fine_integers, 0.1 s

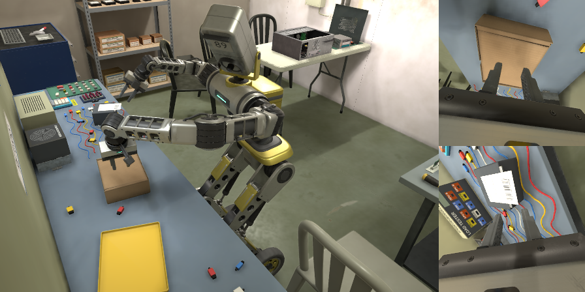R 384 -486 132, 61 -16 -77, -74 23 -63, 34. L 534 56 138, -3 -35 -93, 100 -7 0, 36. Base. Camera 654 1000 815, -39 -73 -56, -89 46 1
38441,-48568,13212,-15575,20995,-7254,3428,53436,5572,13812,21004,19570,-3893,3573,0,0,0

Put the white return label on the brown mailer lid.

37640,-51189,10216,-14320,19591,-9624,3428,53404,5600,13795,20961,19566,-3891,3573,-3,2,-3
